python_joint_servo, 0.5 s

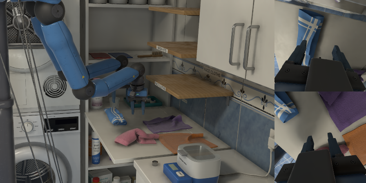R joints -23 19 86 4 -97 -41, 537 -4 106, 10 13 -99, 90 -43 4, 41. L joints 8 18 86 0 -103 81, 538 280 88, 0 0 -100, 100 -2 0, 73. Torso joints 804. Base. Camera -122 -1687 677, 35 90 -25, 94 -35 3
right.servo_j([-0.400, 0.336, 1.501, 0.077, -1.690, -0.711])
right.gripper.move(0.041)
left.servo_j([0.139, 0.307, 1.497, 0.000, -1.804, 1.414])
left.gripper.move(0.073)
torso.move(0.804)
base.move(0.000, 0.000, 0.000)

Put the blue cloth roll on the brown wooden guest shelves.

right.servo_j([-0.295, 0.270, 1.605, 0.046, -1.749, -0.522])
right.gripper.move(0.044)
left.servo_j([0.089, 0.249, 1.576, -0.001, -1.824, 1.464])
left.gripper.move(0.083)
